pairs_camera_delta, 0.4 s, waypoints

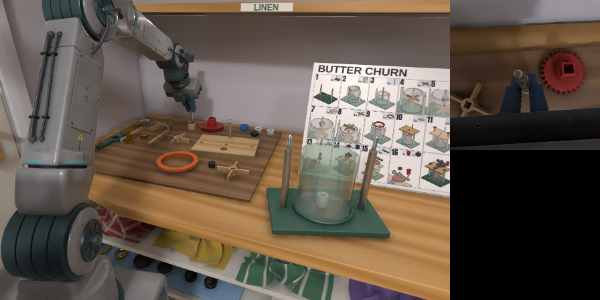R -119 -147 1048, 18 55 82, 95 12 -29, 10. Base. Camera 390, 0 -91 -42

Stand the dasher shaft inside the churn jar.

position x=+0 y=-31 z=-14 rotation rx=+0.1 ry=+0.0 rz=+0.0 grip=-10 | base forward=+0 left=+0 turn_left=+0.0
